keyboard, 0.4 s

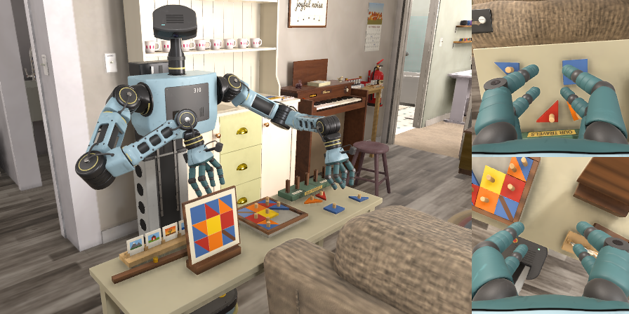R -81 473 1134, 33 93 -15, -43 0 -90, 69, tips 19 -43 131, 19 43 131, -19 43 131, -19 -43 131. L 388 545 1328, 24 92 -32, -79 0 -61, 30, tips 19 23 131, 19 -23 131, -19 -23 131, -19 23 131. Base. Camera 1407, 0 31 95, 100 0 0

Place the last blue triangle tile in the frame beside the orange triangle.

L> d62 f23 w20 k1
